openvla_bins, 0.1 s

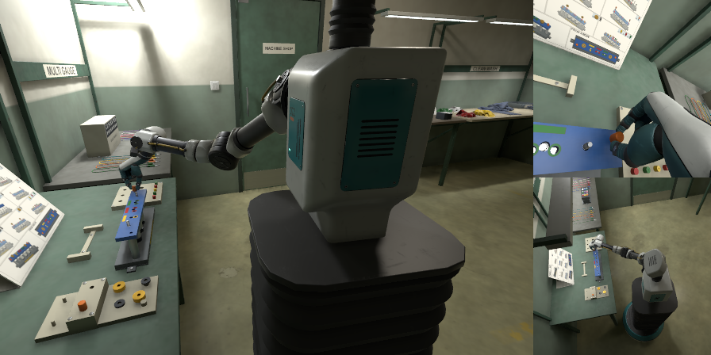R -517 34 1045, -1 92 38, -99 -6 11, 5, tips 15 32 125, 16 58 125, 7 45 63, -10 42 56, -22 42 51. Base. Camera 555, 0 -93 -38

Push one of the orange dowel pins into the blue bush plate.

128 128 128 128 128 128 0 128 128 128 128 128 128 128 128 128 128 128 128 128 128 128 128 128 128
